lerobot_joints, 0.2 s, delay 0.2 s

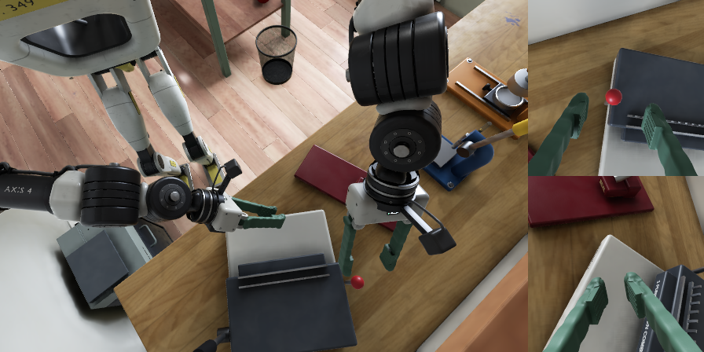R joints 109 -11 -91 61 -39 -6 -145, 628 297 124, 23 70 -68, 79 27 55, 20. L joints -29 138 41 78 -35 19 124, 781 414 231, 49 -20 -85, -23 -97 9, 60. Torso joints 448. Camera 763 265 741, -36 7 -93, 34 94 -6
{"right_j1.pos": 108.8, "right_j2.pos": -10.7, "right_j3.pos": -90.6, "right_j4.pos": 61.2, "right_j5.pos": -38.9, "right_j6.pos": -5.8, "right_j7.pos": -144.9, "right_grip.pos": 16, "left_j1.pos": -29.1, "left_j2.pos": 138.5, "left_j3.pos": 40.6, "left_j4.pos": 78.3, "left_j5.pos": -35.3, "left_j6.pos": 19.2, "left_j7.pos": 123.8, "left_grip.pos": 48, "t1.pos": 448.2}

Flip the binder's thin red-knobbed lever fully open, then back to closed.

{"done": true}
